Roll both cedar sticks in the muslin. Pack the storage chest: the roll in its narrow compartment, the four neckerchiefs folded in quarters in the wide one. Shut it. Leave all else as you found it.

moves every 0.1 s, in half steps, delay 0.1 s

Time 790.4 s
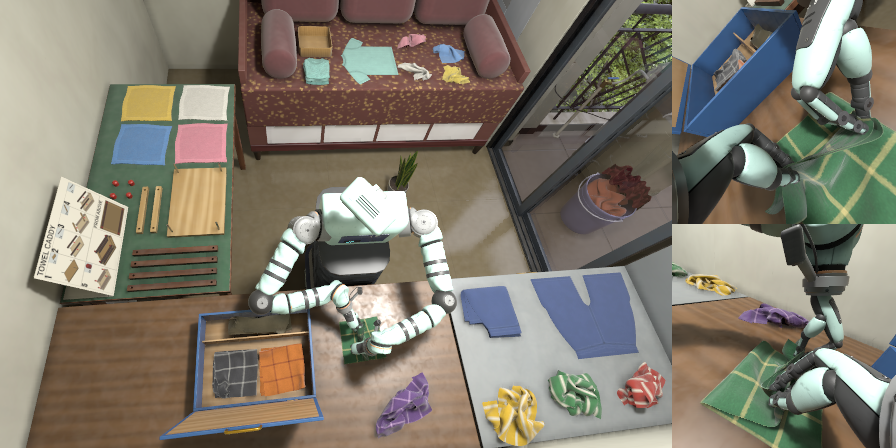C563 R556884330548588505513499401000t512533605i520544606m502540606e459835340 L557885306533594506593466516000t512467605i518458605m503459606e627831342

R482518499502500498500 L484516501500506494500
R488512499502500498500 L490512501500504496500
R492508502502500498500 L494506502
L498502502
hold
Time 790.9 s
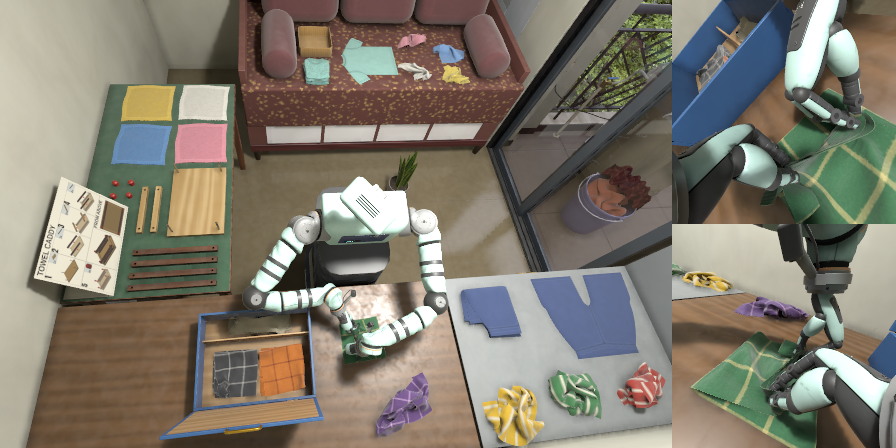C563 R552888329550587507513500401000t512533605i520544606m502540606e455836343 L554888306537593505592463512000t512467605i518458605m503459606e622832341

hold
L502496502500500498500
R502498502
hold
hold
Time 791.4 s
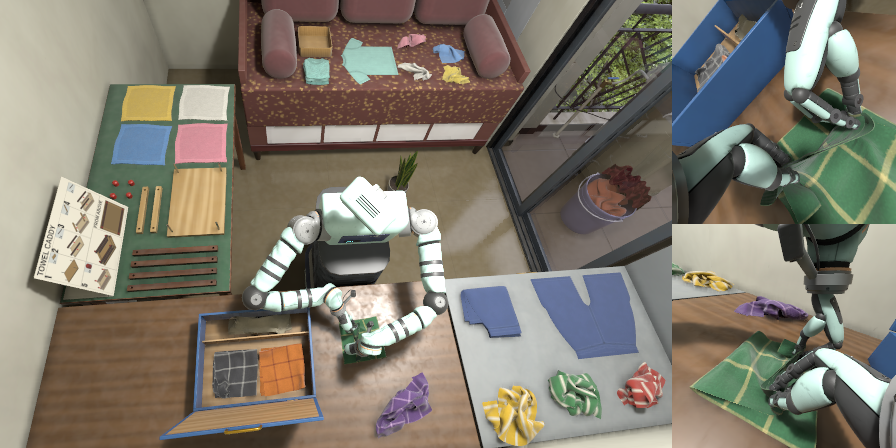C563 R553888329550587507513500401000t512533605i520544606m502540606e455836343 L554888306537593505592462512000t512467605i518458605m503459606e622832341

hold
R500498502500500498500 L498498500500500496500
R498498502500500496500 L494498500501500490500
R496500504500500494500 L492498500501500488500
R496500504500500494500 L492498500501500488500
R498500504500500496500 L494498500501500486500
